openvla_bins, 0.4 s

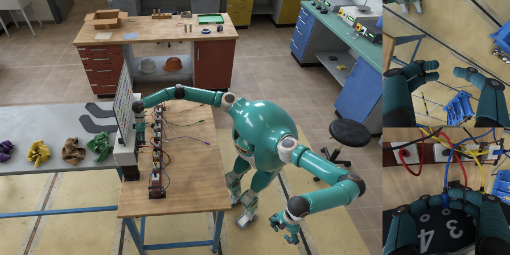R -296 96 1485, 3 90 43, 8 43 -90, 7, tips 0 -13 128, 12 11 129, -12 11 129. L 377 442 1013, 1 71 70, 54 59 -60, 24, tips 0 21 129, 12 -20 130, -12 -20 130. Base. Camera 1300, -1 -71 -70

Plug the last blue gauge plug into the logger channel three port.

121 128 128 128 128 128 0 128 128 128 128 128 128 128 128 128 128 128 128 128 128 128 48 128 128 128 128 128 128 128 128 128 128 128 128
